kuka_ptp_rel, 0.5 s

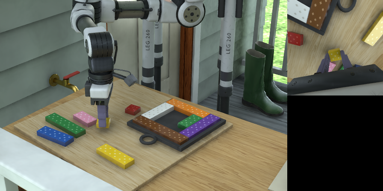R joints 69 95 -88 94 -85 92 -69, 744 -199 46, 1 0 -100, 100 8 1, 34. Torso joints 518. Camera 1885 86 720, -88 -13 -46, -14 99 -1

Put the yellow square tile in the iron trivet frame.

PTP_REL {A1 -1.19, A2 3.01, A3 3.14, A4 11.45, A5 4.04, A6 0.68, A7 28.88}
GRIP(23.6)
SET_torso({t1 -1.3})
